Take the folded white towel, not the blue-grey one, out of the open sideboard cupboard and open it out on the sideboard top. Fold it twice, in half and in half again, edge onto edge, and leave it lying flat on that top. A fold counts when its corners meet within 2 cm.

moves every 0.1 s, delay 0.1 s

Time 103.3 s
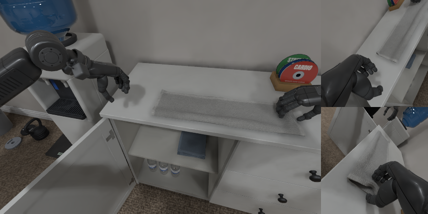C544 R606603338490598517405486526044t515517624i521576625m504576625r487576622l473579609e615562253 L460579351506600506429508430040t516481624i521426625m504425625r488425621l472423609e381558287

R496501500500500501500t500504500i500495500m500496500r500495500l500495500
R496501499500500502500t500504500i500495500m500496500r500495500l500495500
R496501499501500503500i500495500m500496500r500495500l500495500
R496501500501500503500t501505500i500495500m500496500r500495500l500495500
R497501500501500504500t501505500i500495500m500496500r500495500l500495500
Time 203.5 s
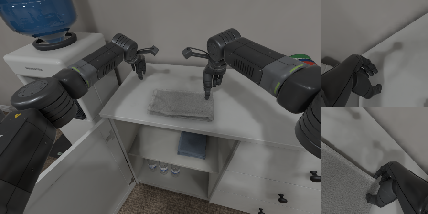C544 R541600371495597476518525595028t515517624i515576625m506543575r490540566l478539560e564548283 L473599413501600509490509401030t514476624i521430625m504431625r487430621l472428609e432556314

R500497495499500500500
R500495496
R499495496
R500495496
R501495496
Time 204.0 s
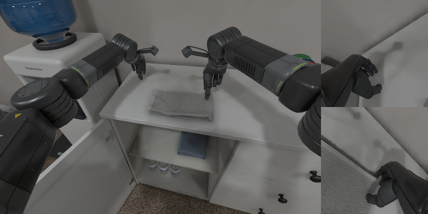C544 R541599369495597475518526595028t515517624i515576625m506543575r490540566l478539560e565547283 L473599413501600509490509401030t514476624i521430625m504431625r487430621l472428609e432556314

R501495496
R500495496
R500496496
hold
R501498498
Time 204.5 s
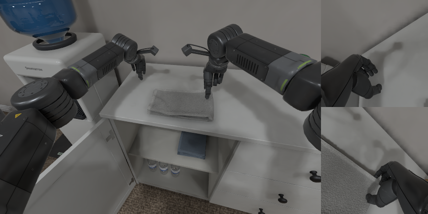C544 R541597369495597475518526595028t515517624i515576625m506543575r490540566l478539560e566546283 L473599413501600509490509401030t514476624i521430625m504431625r487430621l472428609e432556315

hold
hold
hold
R501499499t500506500i500495500
R501500500501500500500t500511500i500489500
R501500500t500511500i500489500
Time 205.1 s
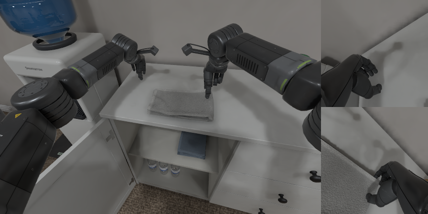C544 R541597369495597475518526595024t515520625i515574625m506543575r490540566l478539560e566546283 L473599413501600509490509401030t514476624i521430625m504431625r487430621l472428609e432556315

R501500500501500500500t501509498i501491498m500500499r500501499l501500499
R501499500501500500500t499500500i500499500
R501499500502500500500t500502500i500498500
R501499501t501516495i502484495m500500498r500500498l500500498
Rt500501500i499500500m500500501r500500501l500500501
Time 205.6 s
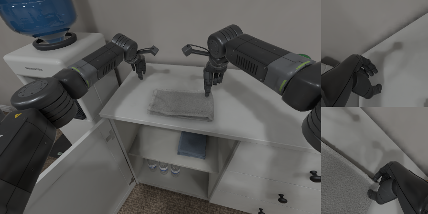C544 R541597370495597477518523595010t515529624i516564625m506543574r490541565l479539559e566546283 L473599413501600509490509401030t514476624i521430625m504431625r487430621l472428609e432556314

R501499500501500500500t500506499i500495499m500501500r499500500l500500501
R501499500t501509498i501493498m500500497r500500497l500500498
Rm500500497r500500497l501500497
Rt501505499i501495499m500500497r500500497
R500499498t500502500i500498500m500500497r500500497l501501498
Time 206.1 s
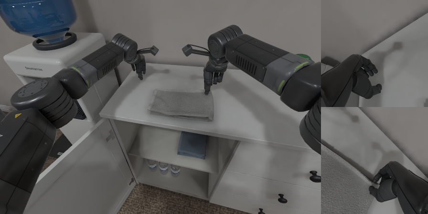C544 R541598371496597478518523596000t516538623i517556623m506544571r490540563l479539557e565546283 L473599413501600509490509401030t514476624i521430625m504431625r487430621l472428609e432556314

Rt499500500i500500501m500500497l500500498
Rm500500497r500500497l500500498
Rt500499500i500501500r500501498l500501498
Ri499501500m500500499r500501500l500501500
Rt501508498i501493498m500500501r500501502l500500501
Rt502521492i503480492r500500501
Rt504533484i506469483m500500499r499501499l500500499
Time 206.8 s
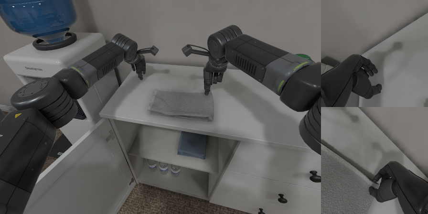C544 R541598371496597478518523596000t515537623i516557624m506544567r490541560l479540554e565547283 L473599413501600509490509401030t514476624i521430625m504431625r487430621l472428609e432556314

Rt505534482i507468481m500500497r499500497l500501498
hold
Rt505534481m500500497r500501497l500501498
Ri507467480m500501498l500501498
Rm500501498
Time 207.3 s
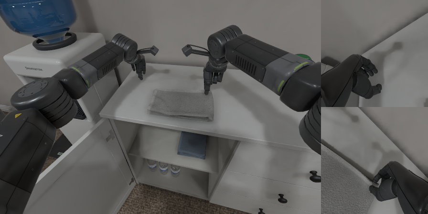C544 R541598371496597478518523596000t516540623i516555624m507544565r490541558l478541553e565547283 L473599413501600509490509401030t514476624i521430625m504431625r487430621l472428609e432556314

R501499499t505534481r500501499
hold
hold
Ri507466480
R502498498
R503498498
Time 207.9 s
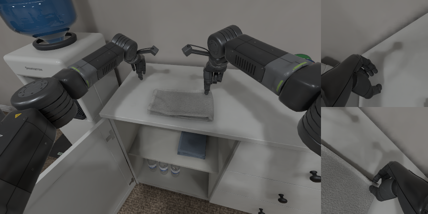C544 R541598371496597478518523596000t516540623i516555624m507545563r490543556l478542551e565547283 L473599413501600509490509401030t514476624i521430625m504431625r487430621l472428609e432556314

Rt505535481
R503499497
hold
R503499497
R503499498
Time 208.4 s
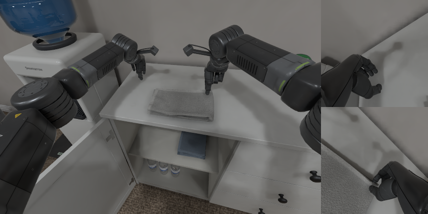C544 R542598371496597478518523596000t516539623i516555624m507545563r490543556l478542551e566547283 L473599413501600509490509401030t514476624i521430625m504431625r487430621l472428609e432556314

hold
R502499498
hold
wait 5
R501499499
R502500499
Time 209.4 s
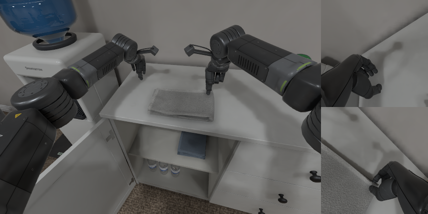C544 R543598371496597478518523596000t516539623i516555624m507545563r490543556l478542551e566547283 L473599413501600509490509401030t514476624i521430625m504431625r487430621l472428609e432556314

hold
R502500499
R502500499
R501500499
R501500499
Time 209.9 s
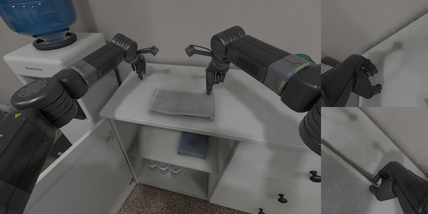C544 R544598372495597478518523596000t516539623i516555624m507545563r490543556l478542551e565547283 L473599413501600509490509401030t514476624i521430625m504431625r487430621l472428609e432556314

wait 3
Rt504531484i506470483m500500501
Rt501511495i502488494m500500502r500498503l500500502
Rt499487501i499512501m500500506r500499505l501497505
Rt500478501i499521501m500499506r500498506l501496506
Rt500476501i499523501l501498506
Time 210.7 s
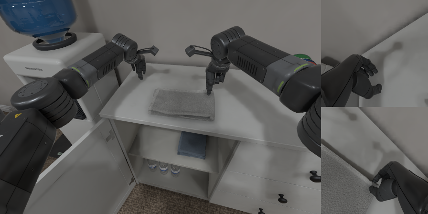C544 R544599372496597478518523596000t515538623i516557624m507545565r490541559l478541553e565548283 L473599413501600509490509401030t514476624i521430625m504431625r487430621l472428609e432556314

Rt500486500i499513500m500500503r500500502
Rt500496500i500503500m500500505r500500502
Rr500500502
Rr500500502
Ri500499500r500500502
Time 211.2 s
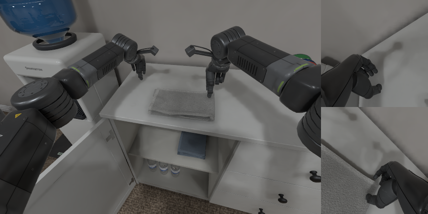C544 R544599372496597478518523596029t515516624i515578625m507544573r490541564l479539559e565548283 L473599413501600509490509401030t514476624i521430625m504431625r487430621l472428609e432556314

hold
hold
R500498498
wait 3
R501497498501500500500
R501494498502500499500
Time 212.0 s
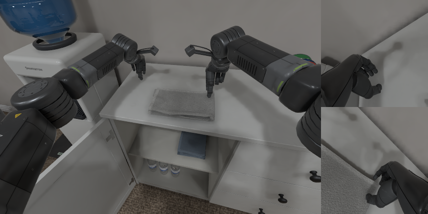C544 R544599372496597478518523596028t515517624i515576625m507544574r490541566l479539559e565547283 L473599413501600509490509401030t514476624i521430625m504431625r487430621l472428609e432556314

R501491498503500499500
R501488497504500499500
R501488497504500500500
R501489498503500500500
R501492498502500500500
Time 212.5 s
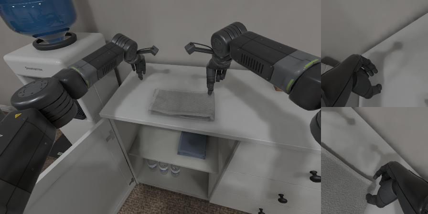C544 R544595372497598483519517597028t515517624i515576625m507544574r490541566l479539559e569545282 L473599413501600509490509401030t514476624i521430625m504431625r487430621l472428609e432556315

R501495498
R500498498501500500500
hold
hold
R504496495501500500500t500497500i500503500 L500497494t501504500i500497500m500496500r500496500l500497500
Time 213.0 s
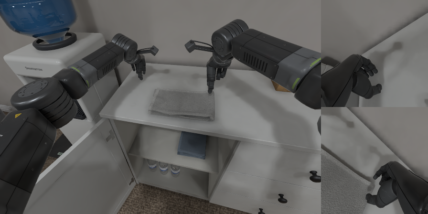C544 R544593372497599485519515597028t515517624i515576625m507544574r490541566l479539559e570544281 L473599413501600509490509401030t514476624i521430625m504431625r487430621l472428609e432556314

R507493490502499500500t500491500i500509500 L498496488t501509500i500491500m500491500r500491500l500492500
R512488483503499500500t500488500i500512500 L494492478t500514500i500486500m500486500r500487500l501489500
R515485476505498499500 L492490470r500489500l500489500e465495492
R517482472506498499500e541486480 L490488464t500507500l500493500
R518481471506498499500e538486478 L490488462499500500500
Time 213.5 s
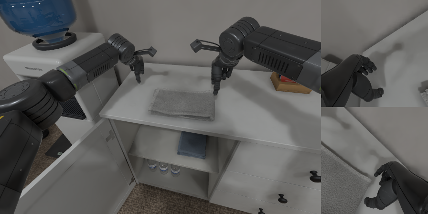C544 R548589367498599490517511598045t515506624i515588625m507544574r490541566l479539559e582541277 L471597405501600510490510401055t515488624i521418625m504418625r487418622l473416609e421555312

R519480471506498500500e536487476 L490488462
R519482471505497500500 L490489463
R519483472505497500500 L490489464
R518481472506498499500 L490488464
R518481472506498499500 L491488464
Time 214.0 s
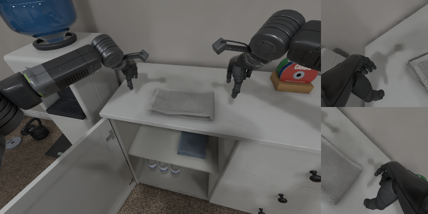C544 R556581354500600499514501599047t515504624i515589625m507544574r490541566l479539559e601534264 L466592389501600509490509401060t515491624i521416625m504416625r487415622l472413609e403553305

R517483474505498499500 L491489466
R513488480504498500500 L493491475
R508491487 L496494484
R504495494 L499497492
R502498498500500500500
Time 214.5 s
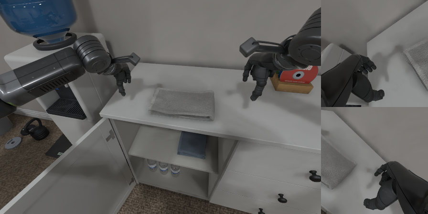C544 R563573343501600509510491599047t515504624i515589625m507544574r490541566l479539559e612533253 L461588374501600509490509401060t515491624i521416625m504416625r487415622l472413609e394552299

hold
hold
L500498499
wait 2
L500498500
R500499500
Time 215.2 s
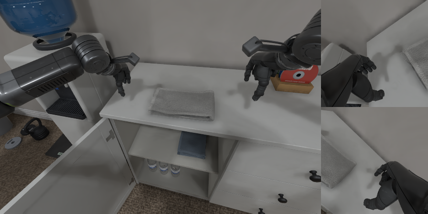C544 R564573342501600509510491599047t515504624i515589625m507544574r490541566l479539559e612533252 L461588373501600509490509401060t515491624i521416625m504416625r487415622l472413609e393552299

hold
L500499499
hold
hold
hold
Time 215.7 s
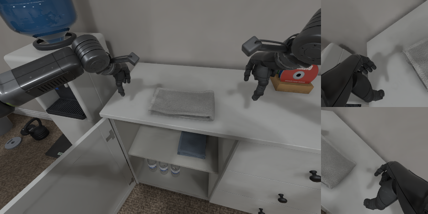C544 R564573343501600509510491599047t515504624i515589625m507544574r490541566l479539559e612533252 L461587373501600509490509401060t515491624i521416625m504416625r487415622l472413609e393552299

hold
hold
hold
hold
hold
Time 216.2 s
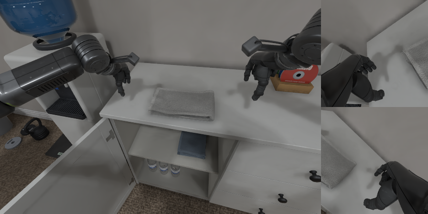C544 R564573342501600509510491599047t515504624i515589625m507544574r490541566l479539559e612533252 L461588373501600509490509401060t515491624i521416625m504416625r487415622l472413609e393552299

done
